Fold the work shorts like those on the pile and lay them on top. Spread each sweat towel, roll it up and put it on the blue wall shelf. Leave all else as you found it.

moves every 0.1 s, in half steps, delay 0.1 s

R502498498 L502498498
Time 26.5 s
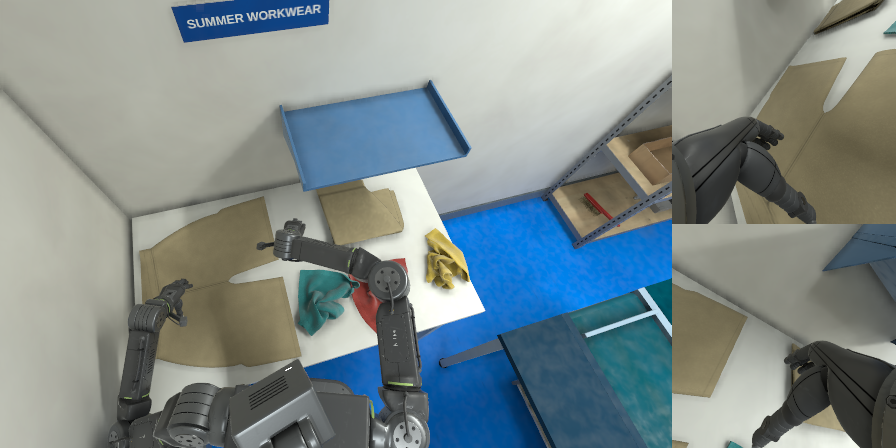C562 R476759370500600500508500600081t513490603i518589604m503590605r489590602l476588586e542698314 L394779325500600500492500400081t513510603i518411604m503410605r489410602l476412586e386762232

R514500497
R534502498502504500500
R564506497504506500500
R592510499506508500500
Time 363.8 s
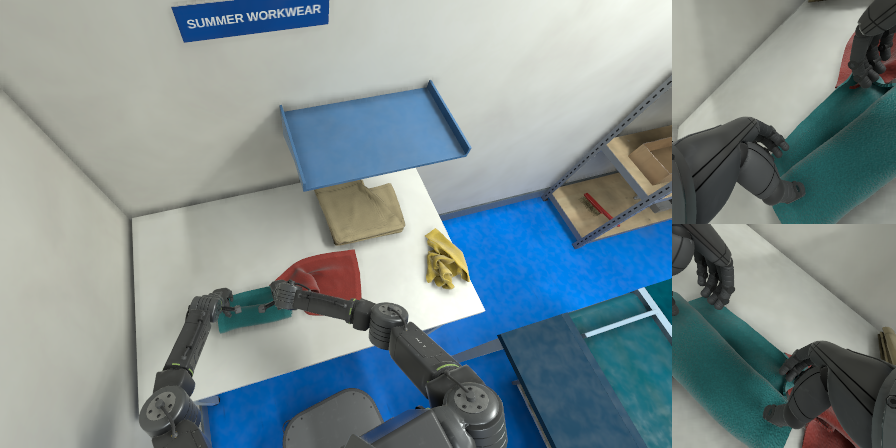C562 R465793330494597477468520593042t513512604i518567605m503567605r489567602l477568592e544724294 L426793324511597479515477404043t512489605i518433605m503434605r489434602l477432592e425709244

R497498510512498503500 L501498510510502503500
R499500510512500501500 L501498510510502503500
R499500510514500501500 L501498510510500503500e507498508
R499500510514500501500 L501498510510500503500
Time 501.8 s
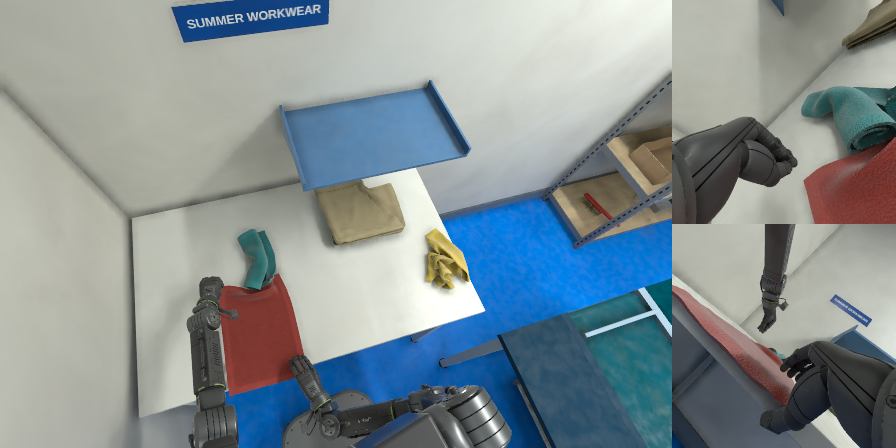C562 R483803276461571559461429559055t513506604i518573605m504573605r490573602l477575592e572748248 L418787339496595531514531406000t511461601i519460605m502459606r489458602l477430592e444728237

Lm500499500
L507496489502500502500t499506501i501495501m500496501r500496501l500499500
L516494477506500502500t499518503i502483504m498484503r499488501l500497500
L531492456512502501500t499530502i501471503m499472502r499474500l500496500
L543488435520504503500t501528501i502471501m500476500r500478500l501499500
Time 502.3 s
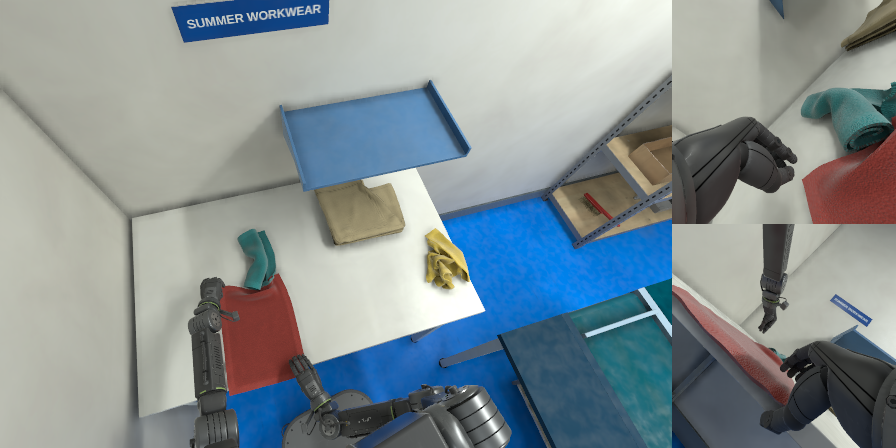C562 R483803276461571559461429559055t513506604i518573605m504573605r490573602l477575592e572748248 L420787336495594533514534407020t510477604i521446608m501443608r489445603l477427592e445732231

L550488420524506502500i499481499m502486498r501483499l501499500
L554488412526506504500i498487498m502492498r501491499l500499500
L554490408526506502500i498491498
L549494404528508502500t501501500i499493497
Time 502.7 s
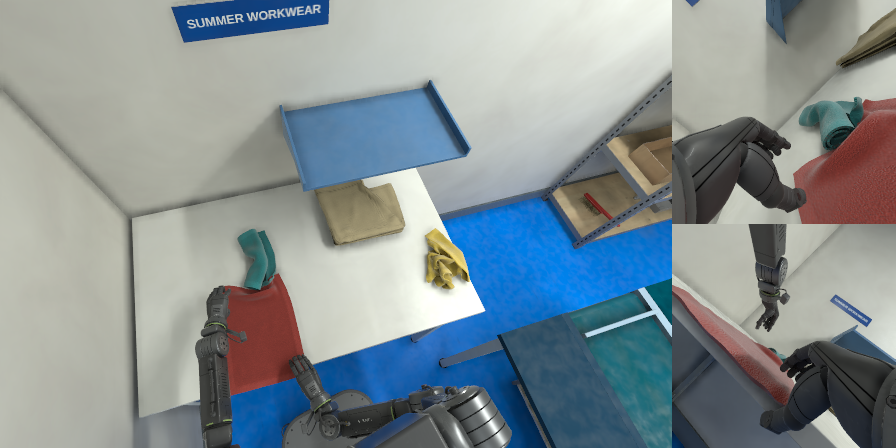C562 R483803276461571559461429559055t513506604i518573605m504573605r490573602l477575592e572748248 L428785323494589546510546412055t511495604i519428608m503427606r490428602l477425592e448742212

L545496403526508502500i499495498
L539498401524508502500t501499501
L537500399522506500500t501499501i499502499m500501500
L535502399520506501500i499503499
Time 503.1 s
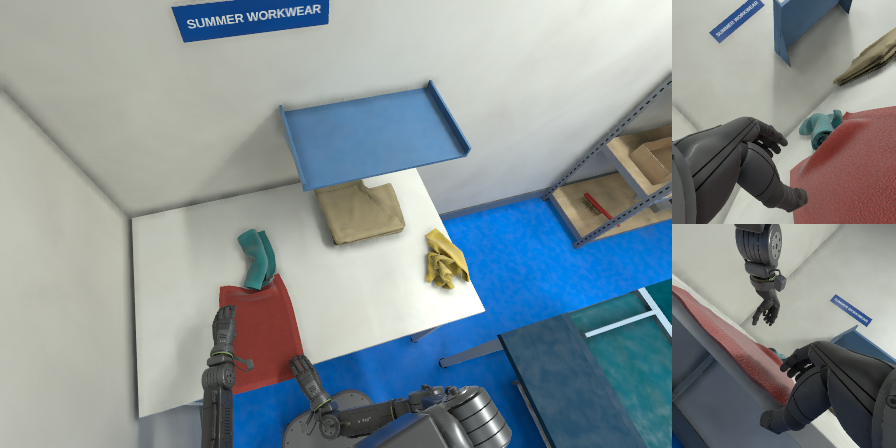C562 R483803276461571559461429559055t513506604i518573605m504573605r490573602l477575592e572748248 L434784307495581558506558419057t512495604i518425606m503426606r490427602l477425592e446743192

L533504399520506501500m500501499
L531504400518506501500
L531506400518506501500
L531506400518506499500
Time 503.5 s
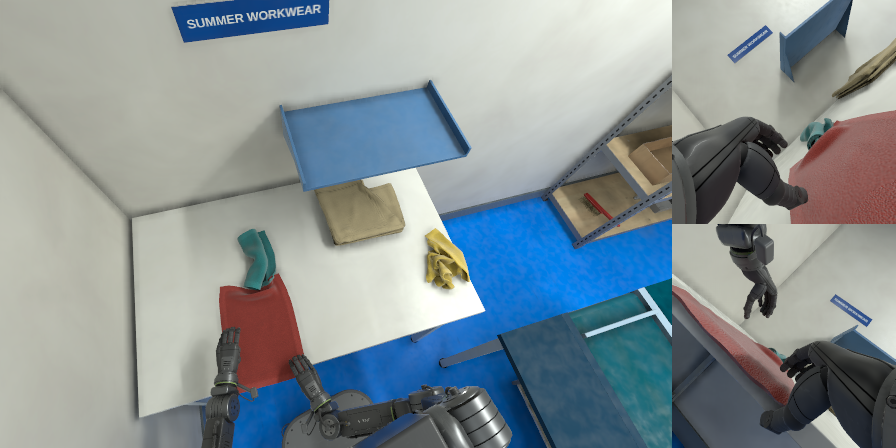C562 R483803276461571559461429559055t513506604i518573605m504573605r490573602l477575592e572748248 L439785291496575566503567425055t512494605i517427606m503427605r490427602l477425592e442739177

L531508400518506501500
L531510400516506499500
L527514402
L521520402502500500500
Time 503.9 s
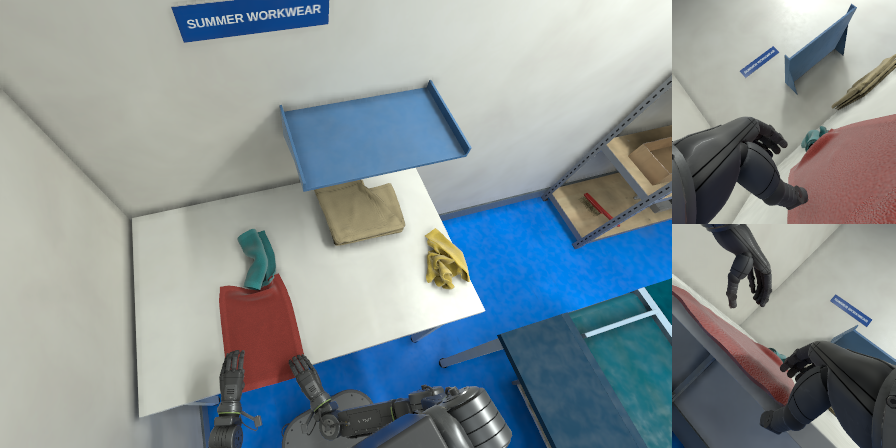C562 R483803276461571559461429559055t513506604i518573605m504573605r490573602l477575592e572748248 L444786275499568573501573432055t512494605i517427605m503427605r490427602l477425592e439733165

L513532407496496500500
L506542413494496500500e503480462
L496556442494496500500e499494492
L485570481e496514528
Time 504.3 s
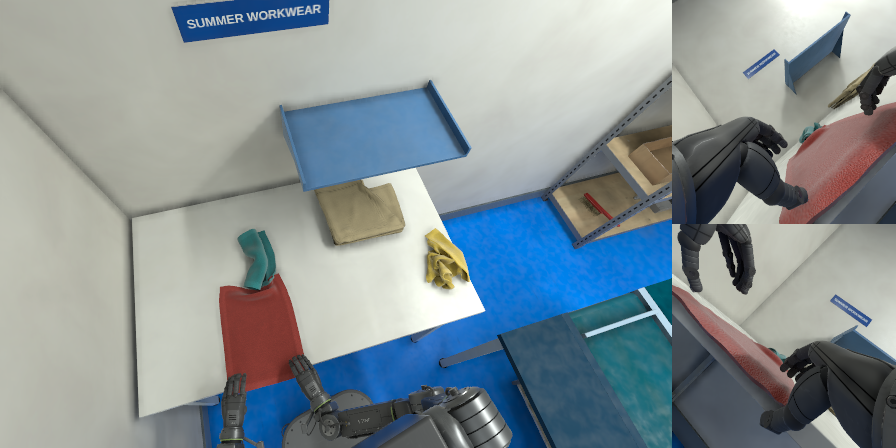C562 R483803276461571559461429559055t513506604i518573605m504573605r490573602l477575592e572748248 L445793261497570571503571430055t512494605i517427605m503427605r490427602l477425592e439730158

L479566516
L481550535
L488530533
L495514520
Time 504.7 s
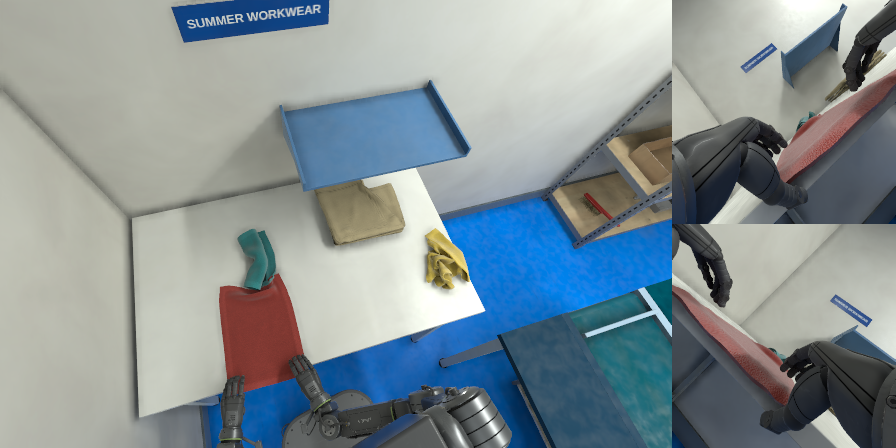C562 R483803276461571559461429559055t513506604i518573605m504573605r490573602l477575592e572748248 L441802264497570571503571430055t512494605i517427605m503427605r490427602l477425592e439734167

hold
hold
hold
Rt500502500r500499500
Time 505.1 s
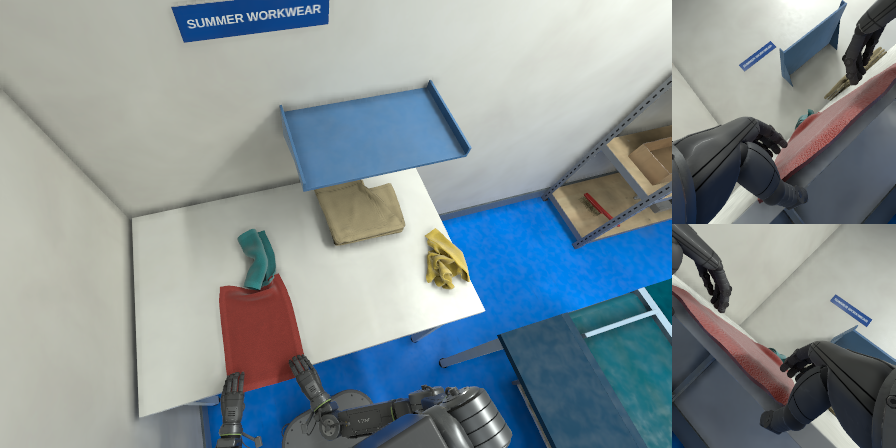C562 R483803276461571559461429559054t513506604i518573605m504573605r490573602l477575592e572748248 L441803265497571571503571429055t512494605i517427605m503427605r490427602l477425592e439735168

R500500500t500506500i500496500m500495500r500495500l500495500 L502498500t500496500i500504500m500505500r500505500l500504500
R498498500500498502500 L502496498
R498496498t500505500i500496500m500495500r500495500l500495500 L502494498t500496500i500504500m500505500r500505500l500503500
R500494498t500504500i500495500m500495500r500495500l500495500 L502492496t500496500i500505500m500505500r500505500l500503500
R502492496t500504500i500495500m500495500r500495500l500495500 L502492496t500496500i500505500m500505500r500505500l500504500
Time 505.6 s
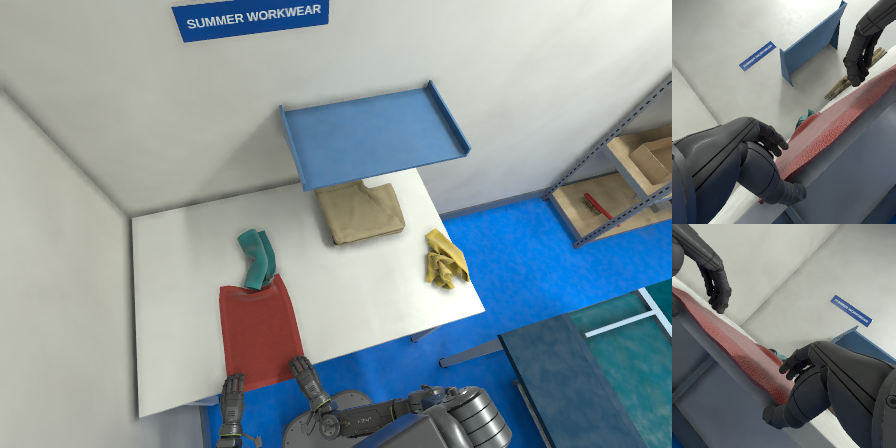C562 R483803276460570559461429559042t513512604i518568606m504567605r490567602l477568592e572748248 L441802265497571571503571429045t513490605i517432606m503433605r490433602l477430592e439734167

R504490496t500504500i500495500m500495500r500495500l500495500 L504490494t500496500i500505500m500505500r500505500
R504490494t500504500i500494500m500495500r500495500l500495500 L504490494t500496500i500505500m500505500r500505500l500503500
R504490494t500504500i500494500m500495500r500495500l500495500 L504490494t500496500i500505500m500505500r500505500l500503500
R504490496t500504500i500494500m500495500r500495500l500495500 L504490496t500495500i500506500m500505500r500505500l500504500
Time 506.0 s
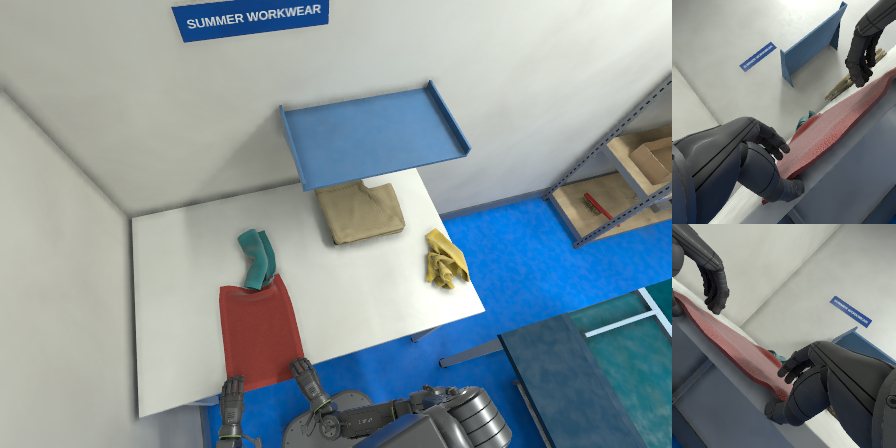C562 R483801275460570559461429559031t513517604i518560606m504560605r490560602l477561592e573748248 L441801264497571571503571429033t513485605i517439606m503440605r490440602l477435592e439734166

R504488498t500504500i500494500m500495500r500495500l500495500 L504488498t500495500i500506500m500505500r500505500
R502488500t500504500i500494500m500495500r500495500l500495500 L502488500t500495500i500506500m500505500r500505500l500504500
R502488500t500504500i500494500m500495500r500495500l500495500 L502488500t500495500i500506500m500505500r500505500l500504500
R502490502t500504500i500494500m500495500r500495500l501494500 L500490500t500495500i500506500m500505500r500505500l500504500
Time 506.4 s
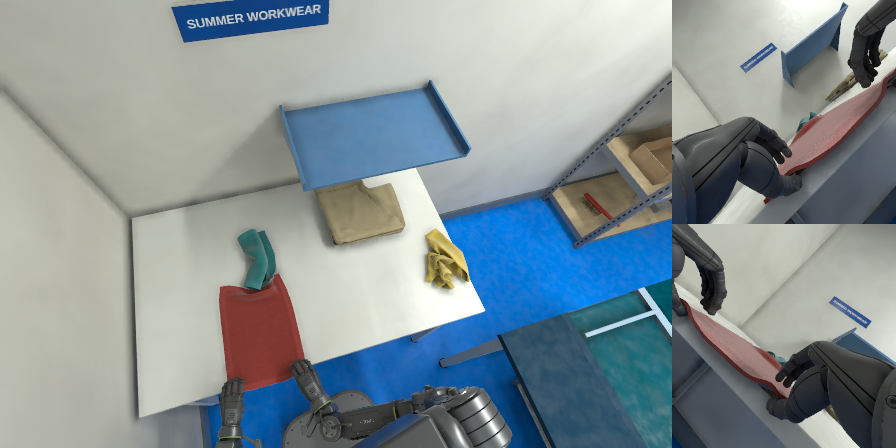C562 R483799275460571559461429559020t513521604i518553606m504554605r490554602l476555592e575748248 L442799264497571571503571429021t513479605i517446606m503446605r490446602l477440592e439733164

R500492504t500504500i500494500m500495500r500495500l501494500 L502492502t500495500i500506500m500505500r500505500l500505500
Rt500504500i500494500m500495500r500495500l500494500 Lt500495500i500506500m500505500r500505500l500505500
R500496504t499504500i500493500m500495500r500495500l500495500 L500496504t500495500i500506500m500505500r500505500l500506500
R500498504t499505500i500493499m500495500r500495500l500495500 L500498504t500494500i500507500m500505500r500505500l500506500
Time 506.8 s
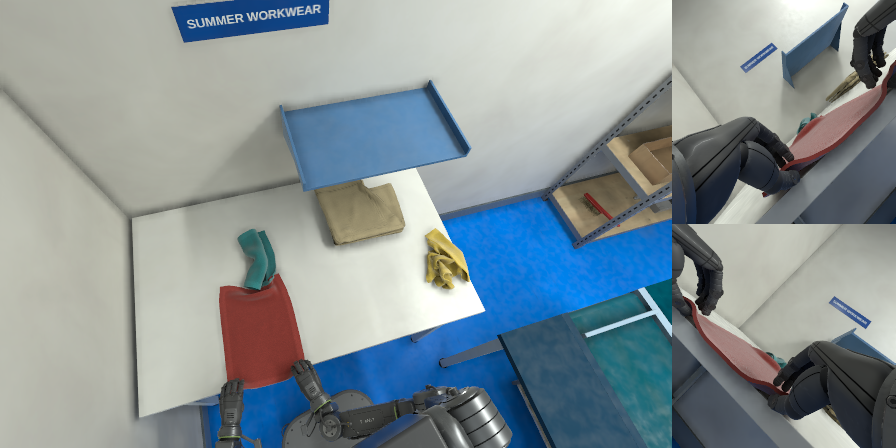C562 R483798276460570559461429559008t513526604i518546606m504548605r490548602l477548592e575748248 L442798264497571571503571429008t513473605i517453606m503452605r490452602l476446592e439733164

R500500504t500505500i500493498m500495500r500495500l500494500 Lt500494500i500507499m500505500r500506500l500506500
R500500506t500505500i500495498m500495500r500495500l500494500 L500500504t500494500i500506498m500505500r500506500l501506500
R500498506t500506500m500495500r500495500 L500498506t500493499i500506498m500506500r500506500l501506500
Rt500507500i499496499m500495500r500495500 Lt500496499m501507499r500505500l500506500
